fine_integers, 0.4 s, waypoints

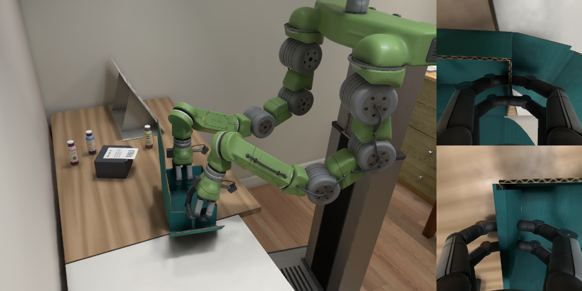R 525 -93 29, 4 0 -100, 1 100 0, 20, tips 19 -16 129, 18 20 129, -18 19 129, -18 -16 128. L 526 124 53, 39 -1 -92, 0 100 -1, 0, tips 18 8 130, 18 -6 130, -18 -6 127, -18 5 127. Base. Camera 672 935 773, -23 -84 -50, -97 25 2
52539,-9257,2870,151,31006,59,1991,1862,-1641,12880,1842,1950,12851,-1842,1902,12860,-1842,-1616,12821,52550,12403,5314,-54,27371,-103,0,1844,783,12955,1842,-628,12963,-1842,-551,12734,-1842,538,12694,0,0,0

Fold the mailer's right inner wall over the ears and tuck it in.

52642,-9626,1344,156,31107,-7,491,1861,-1308,12725,1842,1162,12592,-1842,1114,12609,-1842,-996,12594,52566,12454,3769,4,27529,38,0,1846,-344,12136,1842,1217,11654,-1842,1161,11676,-1842,-1219,11615,5,-8,-2
